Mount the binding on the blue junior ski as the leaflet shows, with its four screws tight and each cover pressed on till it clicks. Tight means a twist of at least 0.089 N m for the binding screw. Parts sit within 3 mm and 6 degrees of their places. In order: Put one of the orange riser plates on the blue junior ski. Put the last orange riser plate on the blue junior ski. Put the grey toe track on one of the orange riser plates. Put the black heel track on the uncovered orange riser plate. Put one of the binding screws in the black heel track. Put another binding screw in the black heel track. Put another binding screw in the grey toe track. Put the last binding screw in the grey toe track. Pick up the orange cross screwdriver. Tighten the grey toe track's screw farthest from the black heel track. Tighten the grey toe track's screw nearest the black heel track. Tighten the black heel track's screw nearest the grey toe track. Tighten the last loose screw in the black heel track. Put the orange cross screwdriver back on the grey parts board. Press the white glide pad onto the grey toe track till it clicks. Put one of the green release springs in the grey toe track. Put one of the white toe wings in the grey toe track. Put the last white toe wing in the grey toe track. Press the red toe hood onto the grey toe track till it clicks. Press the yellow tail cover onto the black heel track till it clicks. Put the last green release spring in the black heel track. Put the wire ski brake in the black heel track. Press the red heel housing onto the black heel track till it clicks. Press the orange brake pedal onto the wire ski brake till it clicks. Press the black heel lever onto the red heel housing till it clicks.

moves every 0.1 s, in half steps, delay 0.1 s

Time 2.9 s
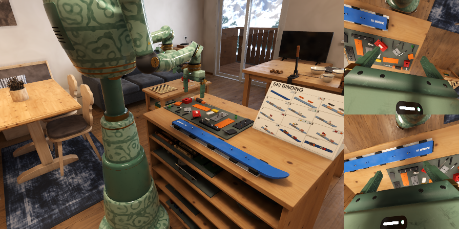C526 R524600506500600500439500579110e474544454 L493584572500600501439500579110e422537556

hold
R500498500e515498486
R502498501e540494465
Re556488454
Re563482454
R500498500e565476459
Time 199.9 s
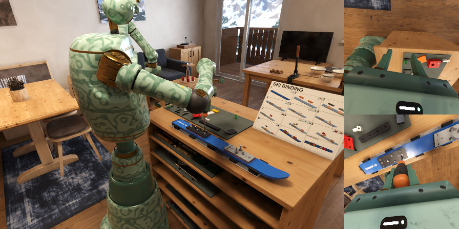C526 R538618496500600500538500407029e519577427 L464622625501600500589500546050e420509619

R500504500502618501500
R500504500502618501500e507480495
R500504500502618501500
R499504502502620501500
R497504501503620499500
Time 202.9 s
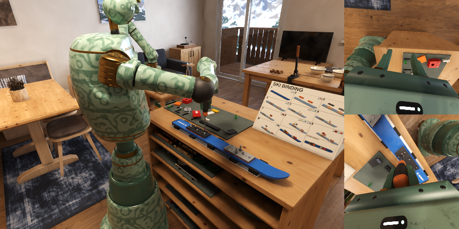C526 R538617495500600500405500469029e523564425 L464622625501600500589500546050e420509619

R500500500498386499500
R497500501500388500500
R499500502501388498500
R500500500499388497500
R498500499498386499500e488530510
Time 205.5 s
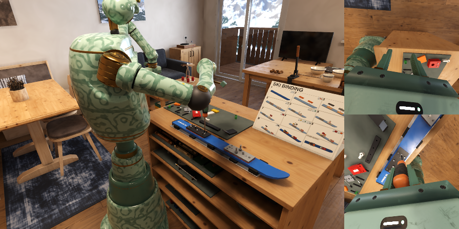C526 R538619495500600500484500401029e521572426 L464622625501600500589500546050e420509619

R500504500500618500500
R498504499501618498500
R498504499503618499500
R500504500502618501500
R500504500502618501500e504480496
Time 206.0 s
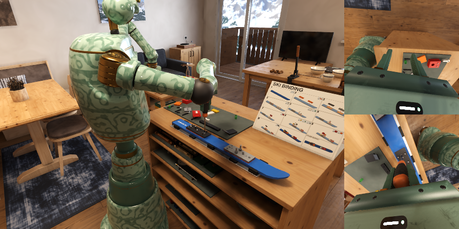C526 R538619495500600499404500470029e523565425 L464622625501600500589500546050e420509619

R499504502503618499500
R499504502503618499500
R500504500503620499500
R500504500503620499500
R499504502502618501500e503484499
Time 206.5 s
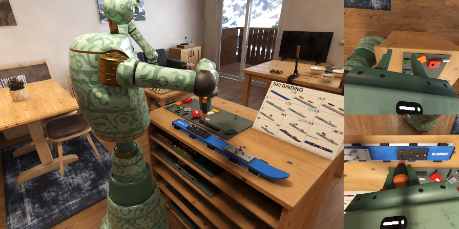C526 R538619495500600499431501572029e525558425 L464622625501600500589500546050e420509619

R499504502502618501500
R499504502503618499500
R499502502503608499500
R500496500503554499500
R500490500502490501500
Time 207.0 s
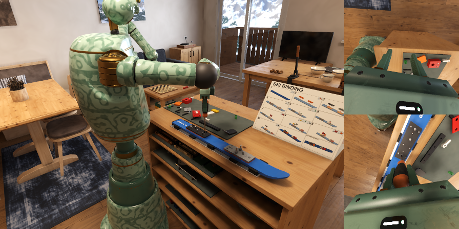C526 R538619495500600499530501595029e526551426 L464622625501600500589500546050e420509619

R500488500500436500500
R498494499500404500500
R499498497500390500500
R501500498498388499500e495534497
R501500498498388499500
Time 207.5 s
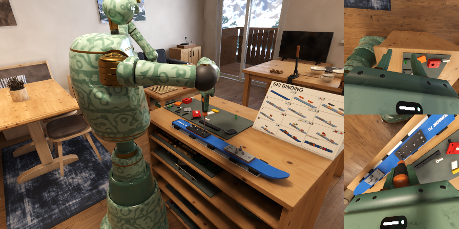C526 R538617495500600500472500596029e525554424 L464622625501600500589500546050e420509619

R501500498498388499500
R501500498498388499500
R500500500498386499500
R500500500500386500500
R500498500500388500500e493532501
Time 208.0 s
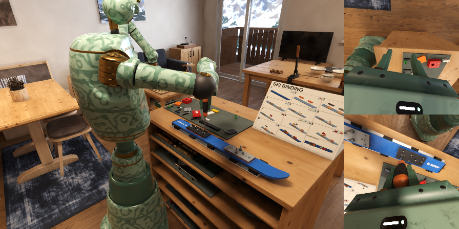C526 R538618495500600499402500522029e524561425 L464622625501600500589500546050e420509619

R501500498499388497500
R500500500499386497500
R500498500500386500500
R500500500498388499500
R500500500498388499500e489530508
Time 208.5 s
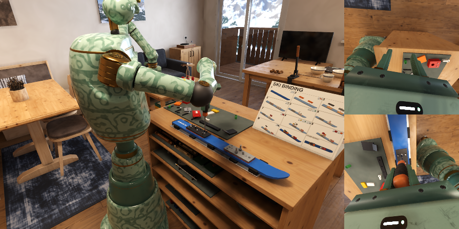C526 R538617495500600500434500425029e522569425 L464622625501600500589500546050e420509619

R499498502498388499500
R499500502500388500500
R498500499500386500500
R498500499500386500500
R500500500501388498500e486530511
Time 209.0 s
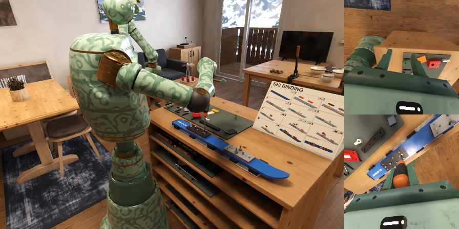C526 R538617495500600500534500406029e519576427 L464622625501600500589500546050e420509619

R498500499499388497500
R498500499498394499500
R498500499500434500500e491518509
R500502500500478500500
R500506500
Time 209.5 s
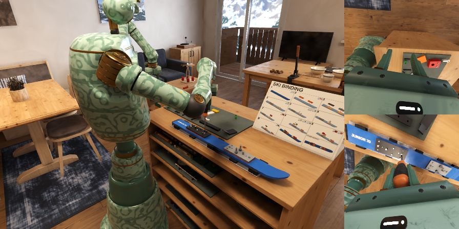C526 R538618496500600500596500471029e516582430 L464622625501600500589500546050e420509619

R498512499
hold
hold
hold
R501506498500548500500
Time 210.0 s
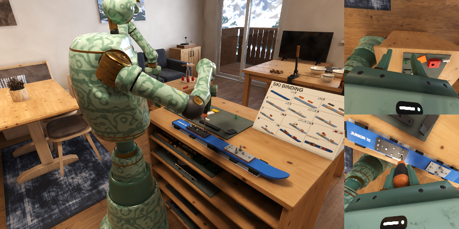C526 R538619496500600500596500472029e516583430 L464622625501600500589500546050e420509619

R503506499500598500500e509486491
R503506499500616500500
R500506500500618500500
R501506498501618498500
R501506498503618499500e507482490
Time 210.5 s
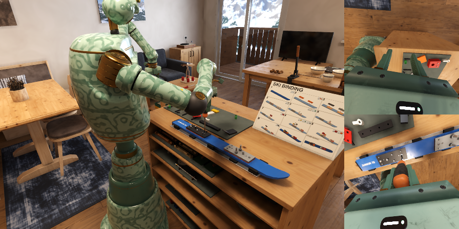C526 R538619496500600500547500412029e518578428 L464622625501600500589500546050e420509619

R501506498502620501500
R500506500502620501500
R500504500502618501500e507482495
R500504500502618501500
R500504500503618499500
